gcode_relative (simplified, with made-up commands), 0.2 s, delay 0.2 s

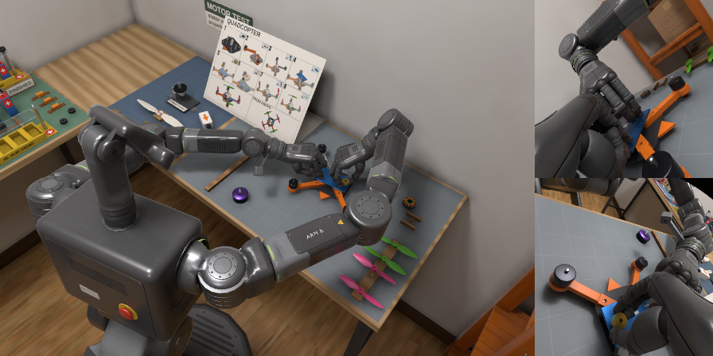R 542 -340 42, 0 1 -100, -49 87 1, 17, tips 15 29 125, 24 60 126, 6 61 125, -10 40 66, -22 39 59. L 536 -265 34, 16 -58 -80, -21 77 -60, 0, tips 21 -44 80, 17 -50 125, 6 -43 74, -10 -40 66, -22 -38 60. Base. Camera -240 -455 935, 59 28 -76, 42 -91 0

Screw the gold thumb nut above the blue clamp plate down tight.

T1 G91 G1 X0.5 Y0.3 Z-0.3 A0.0 B-0.2 C3.7 S0.4
T1 M100 (thumb) 0.1 4.1 -0.6
T1 M100 (index) -0.2 -1.4 -0.5
T1 M100 (middle) 0.0 2.6 -0.6
T1 M100 (little) 0.4 0.0 -1.0
T2 G91 G1 X0.2 Y0.4 Z0.0
